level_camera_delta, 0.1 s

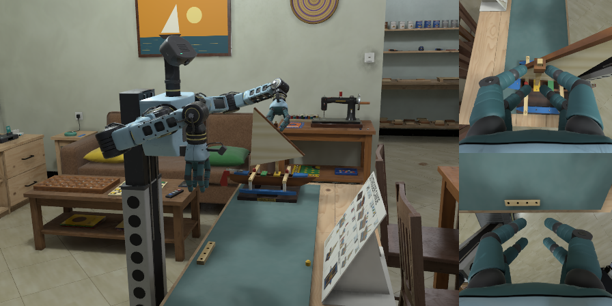R -103 424 1389, 0 100 0, -21 0 -98, 26, tips 19 -21 131, 19 21 131, -19 21 131, -19 -21 131. L 210 376 2108, -11 75 -66, -98 3 20, 25, tips 19 21 130, 19 -20 131, -19 -15 130, -19 15 131. Base. Camera 687, 0 23 97, 100 2 0

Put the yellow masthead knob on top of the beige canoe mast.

R500500500500500500499i500500500m500500500r500499500 L500499501500500500501t500501501i500498500m500494500r500506500 B500500500
